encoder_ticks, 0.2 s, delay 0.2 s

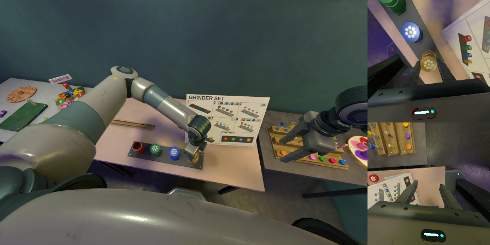R joints 93 75 -94 141 -91 88 -12, 383 -352 1052, 0 0 -100, -98 21 0, 74. L joints 77 14 -107 127 -113 82 4, 364 -1 893, 0 0 -100, 93 -38 0, 54. Torso joints 803. Base. Head 10 55. Camera 126 10 1517, 56 10 -82, 17 -98 0
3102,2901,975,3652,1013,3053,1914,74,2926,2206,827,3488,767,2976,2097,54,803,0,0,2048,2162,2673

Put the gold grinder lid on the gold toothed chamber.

3102,2901,975,3652,1013,3053,1914,74,2920,2206,822,3483,760,2973,2093,44,803,0,0,2048,2162,2673
